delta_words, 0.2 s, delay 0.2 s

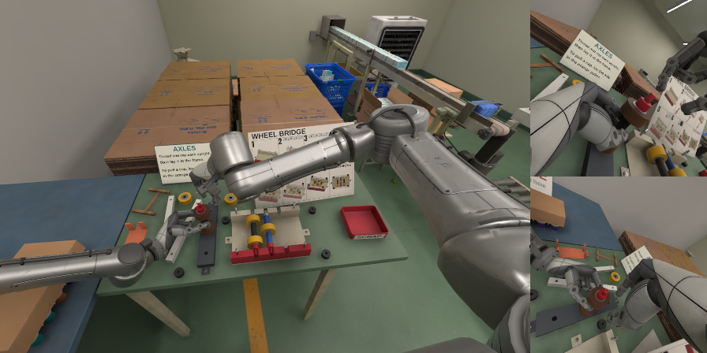R -163 473 405, 0 100 0, -78 1 62, 19, tips 14 26 135, 16 76 136, 7 47 80, -11 43 71. L -199 582 400, 89 29 35, 37 0 -93, 11, tips 16 -36 134, 25 -63 135, 6 -64 135, -11 -47 60. Base. Camera 663, 0 69 72, 100 0 0

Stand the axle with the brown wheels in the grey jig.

R left 33 down 30 near 4 tipaway 0 close 1t500500500i500499500m500500500r500500500 L up 1 close 11t502468486i497517493m500514493r500500500 B500500500
